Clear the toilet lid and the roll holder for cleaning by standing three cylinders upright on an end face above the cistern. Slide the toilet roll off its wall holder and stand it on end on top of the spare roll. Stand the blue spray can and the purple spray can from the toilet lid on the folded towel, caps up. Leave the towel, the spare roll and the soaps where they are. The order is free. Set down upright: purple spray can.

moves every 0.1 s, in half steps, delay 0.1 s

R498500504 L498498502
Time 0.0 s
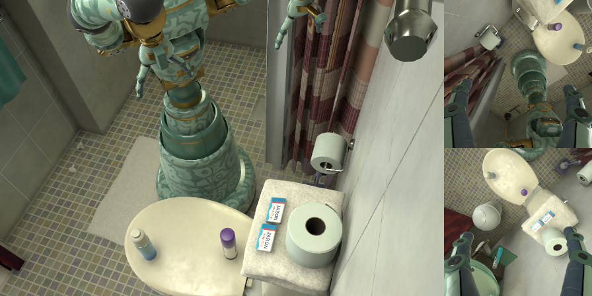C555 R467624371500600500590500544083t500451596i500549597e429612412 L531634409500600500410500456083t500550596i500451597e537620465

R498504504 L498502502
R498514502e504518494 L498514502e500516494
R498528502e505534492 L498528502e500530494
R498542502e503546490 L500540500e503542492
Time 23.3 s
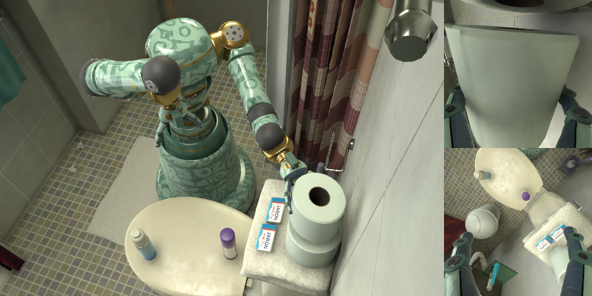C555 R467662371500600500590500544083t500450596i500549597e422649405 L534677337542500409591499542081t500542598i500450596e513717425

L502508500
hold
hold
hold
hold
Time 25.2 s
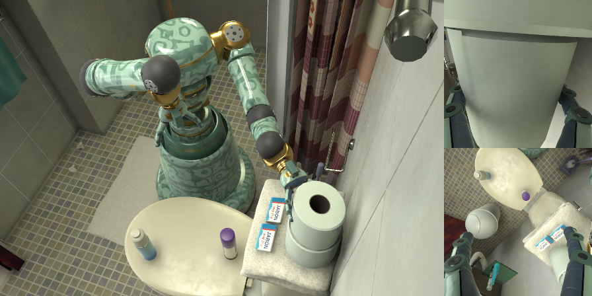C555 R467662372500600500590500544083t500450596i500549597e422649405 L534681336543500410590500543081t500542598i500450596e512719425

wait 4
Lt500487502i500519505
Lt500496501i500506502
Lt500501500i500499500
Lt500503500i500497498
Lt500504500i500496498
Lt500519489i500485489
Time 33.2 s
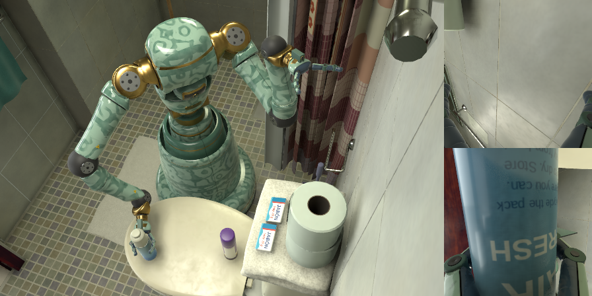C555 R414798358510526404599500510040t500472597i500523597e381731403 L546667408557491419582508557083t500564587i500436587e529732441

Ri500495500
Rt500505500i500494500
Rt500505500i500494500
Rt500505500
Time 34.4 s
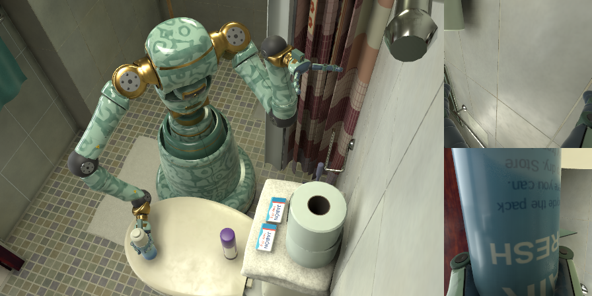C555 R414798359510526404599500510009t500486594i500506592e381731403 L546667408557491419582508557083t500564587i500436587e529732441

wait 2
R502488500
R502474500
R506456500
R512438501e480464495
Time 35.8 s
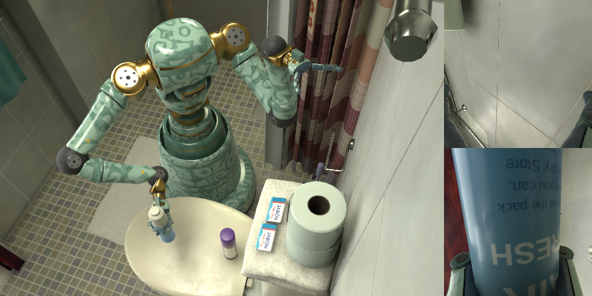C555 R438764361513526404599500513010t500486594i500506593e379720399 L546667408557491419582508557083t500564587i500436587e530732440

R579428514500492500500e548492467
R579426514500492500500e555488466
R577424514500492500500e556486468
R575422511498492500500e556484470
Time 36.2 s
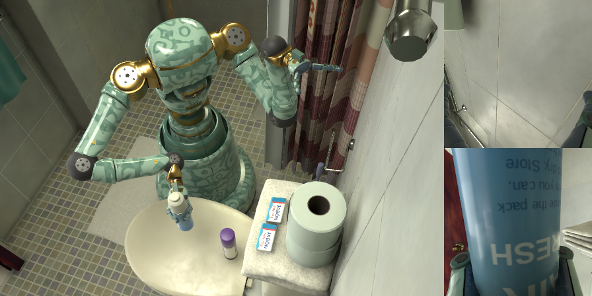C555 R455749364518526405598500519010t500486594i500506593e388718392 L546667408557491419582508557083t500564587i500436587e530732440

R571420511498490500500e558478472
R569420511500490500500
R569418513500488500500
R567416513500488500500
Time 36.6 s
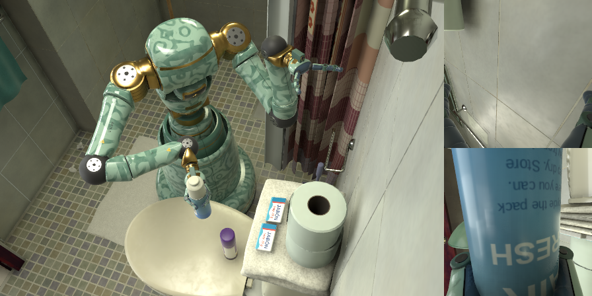C555 R471732366525525406597500526009t500486594i500506593e400714386 L546667408557491419582508557083t500564587i500436587e529732440

R565414511500488500500
R565414511500486500500e555456488
R565414511500486500500e551452490
R563414511500484500500e550452496
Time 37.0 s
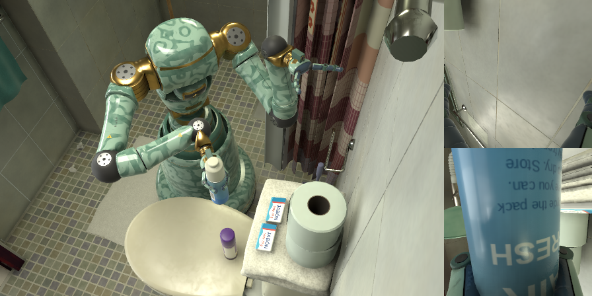C555 R486714368534525409594500535009t500486594i500506593e412706383 L546667408557491419582508557083t500564587i500436587e530732440

R565416511500484500500e546456497
R568418509500482500500e548460501
R574424507500480500500e550460506
R578428504502478500500
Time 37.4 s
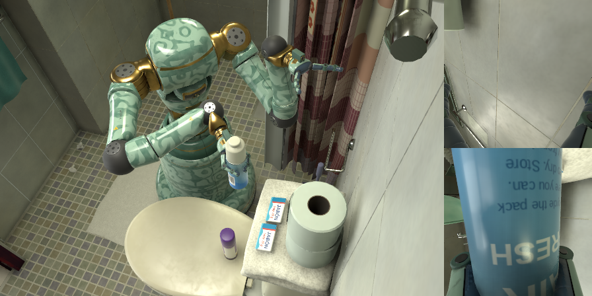C555 R500697370545526414588500547009t500486594i500506593e423696383 L546667408557491419582508557083t500564587i500436587e530732440

R582434502502478500500t500519491i500481492
R586442498500476500500
R591450494500474502500
R593458491502472502500i500480490
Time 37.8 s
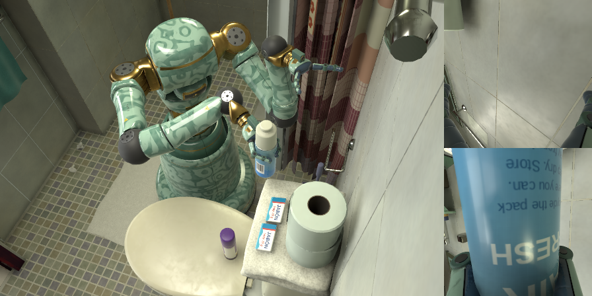C555 R519684370559527423579500561010t500486594i500507594e434689385 L546667408557491419582508557083t500564587i500436587e529732441

R595470485502470500500
R594484475500468500500
R583504460500470500500
R570522449498474498500
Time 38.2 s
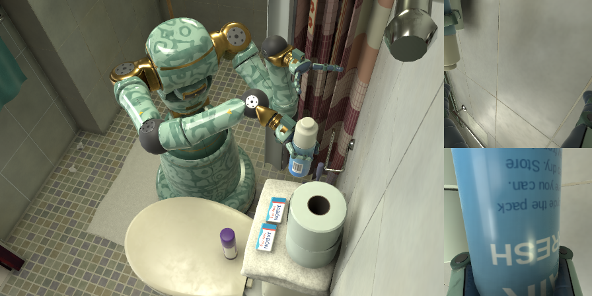C555 R540679366574528439564500577010t500486594i500506594e447686390 L546667408557491419582508557083t500564587i500436587e530732440

R554536444498482496500
R538546445498488498500
R523550460498494498500
R514544479
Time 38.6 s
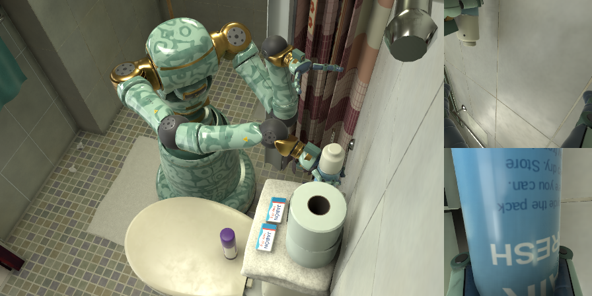C555 R552687354581526448554500584010t500486594i500506594e457690396 L546667408557491419582508557083t500564587i500436587e530732440

R507530492
R500518498
R496508502i500481491
hold
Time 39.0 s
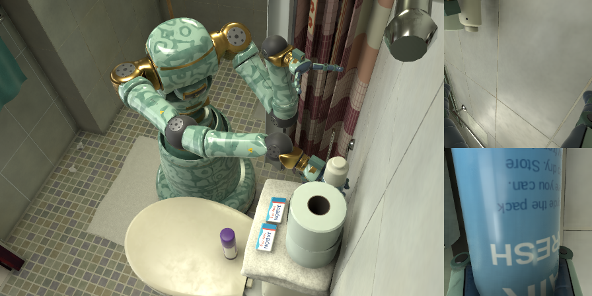C555 R554693352582525448554500584010t500486594i500506594e461694398 L546667408557491419582508557083t500564587i500436587e530732440

hold
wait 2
R492498505
R490498505
hold
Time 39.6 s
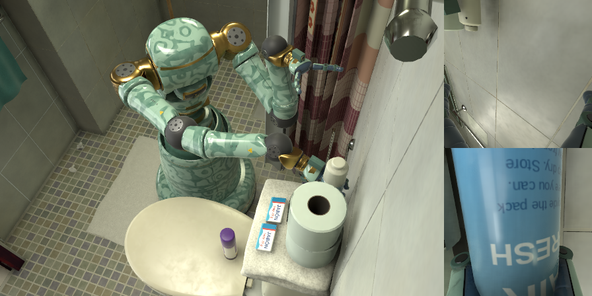C555 R554693352582525448554500584010t500486594i500506594e460694397 L546667408557491419582508557083t500564587i500436587e530732440

hold
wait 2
R496504504
R496508504
R496508504500500502500
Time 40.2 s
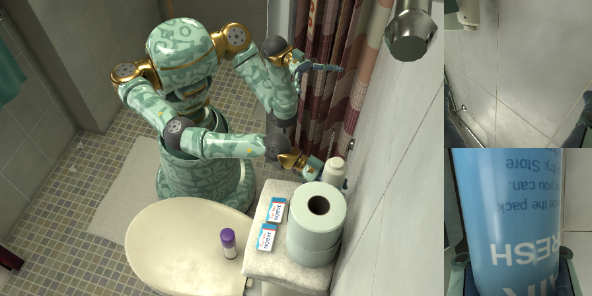C555 R553694352581525448554500584010t500486594i500506594e460694397 L546667408557491419582508557083t500564587i500436587e530732440

R496508504
R496510504
R494510504t500519490i500482492
R496498504
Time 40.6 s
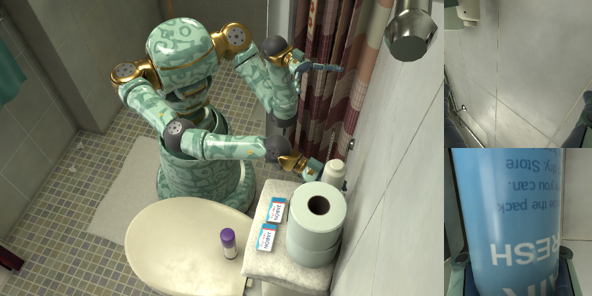C555 R553696352581526448554501584010t500486594i500506594e459695397 L546667408557491419582508557083t500564587i500436587e530732440

hold
hold
hold
hold
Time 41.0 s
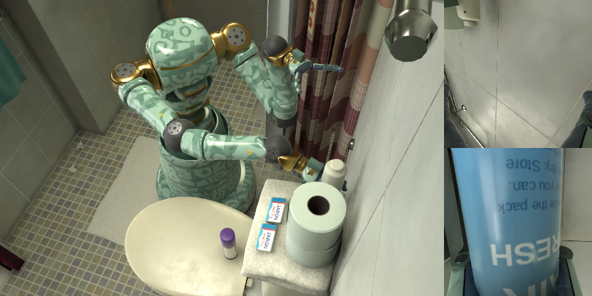C555 R553696352581526448554501584010t500486594i500507594e460695397 L546667408557491419582508557083t500564587i500436587e530732440

hold
Rt500517492i500483493
Rt500508497i500492497
Rt500499500i500501500
Rt500498500i500502500
Rt500497500i500503500
Rt500487501i500517501
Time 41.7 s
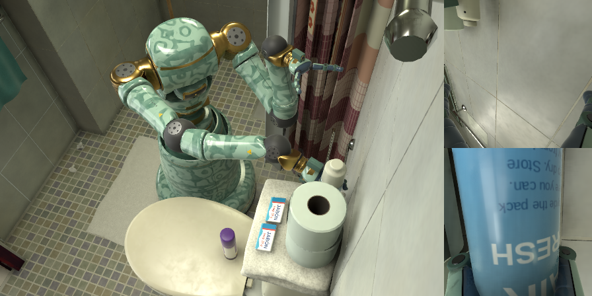C555 R553696353581526448554501584017t500482594i500510594e459695397 L546667408557491419582508557083t500564587i500436587e530732440

Rt500476501i500529501
Rt500477501i500529501
Rt500492501i500515501
Rt500502500i500503500
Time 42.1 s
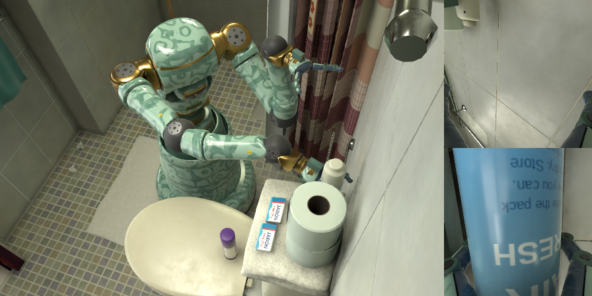C555 R553696352581526448554501584066t500460596i500536596e459695397 L546667408557491419582508557083t500564587i500436587e530732440

hold
Rt500502500
hold
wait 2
R487496507
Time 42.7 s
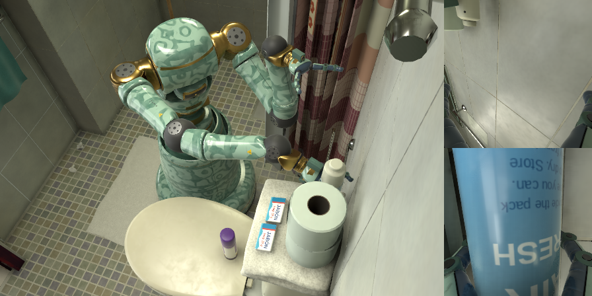C555 R553696353581526448554501584062t500463596i500536596e460695397 L546667408557491419582508557083t500564587i500436587e530732440

R475494514
R458492525
R445490534t500499500i500501500
R437490538
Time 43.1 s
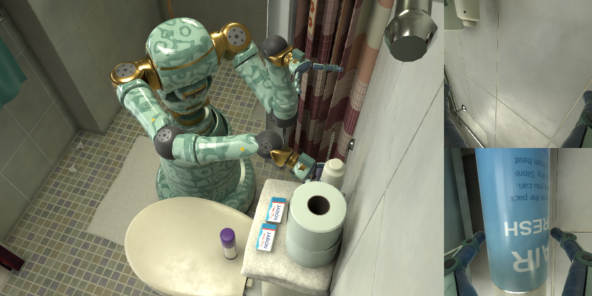C555 R547695356581526448554501584062t500463596i500536596e453697393 L546667408557491419582508557083t500564587i500436587e530732440

R433494539t500494500i500506500
R429506543502500500500t500494500i500506500
R425522543502498502500t500496500
R423540543502498504500t500496500i500505500
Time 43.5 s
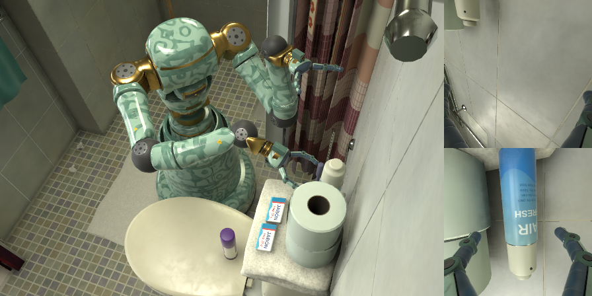C555 R533695364581527448554500584072t500458596i500541597e439700386 L546667408557491419582508557083t500564587i500436587e530732441

R423554541504496504500t500497500
R423560541506496504500
R425562539506498504500
R427568535506500504500e431534505
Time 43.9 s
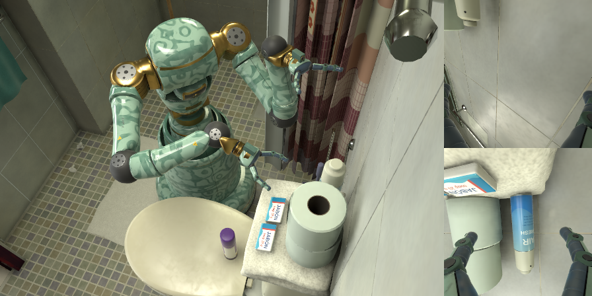C555 R516707372581531451552499585080t500455596i500545597e423707383 L546667408557491419582508557083t500564587i500436587e530732441

R429572533506500506500
R434576527506502506500
R436578522506504506500
R439582518507504509500
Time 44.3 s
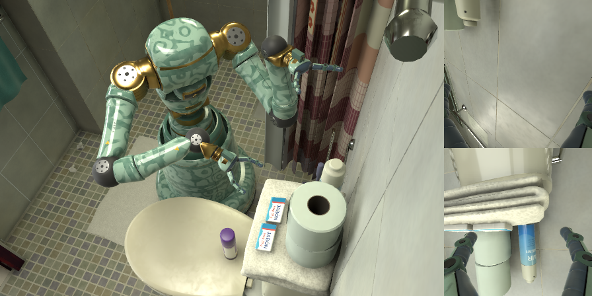C555 R502723378579536451553498585080t500455596i500545597e408715385 L546667408557491419582508557083t500564587i500436587e530732441

R441584514507504509500
R443586510507506509500
R443588508507508511500
R443588506507508511500
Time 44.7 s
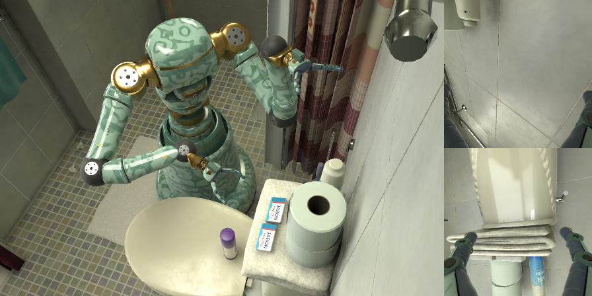C555 R489742381575544450557497582080t500455596i500545597e396723390 L546667408557491419582508557083t500564587i500436587e529732441

R445588506507508511500
R446588504507508511500e466514526
R448590502507508513500
R454592497507508513500
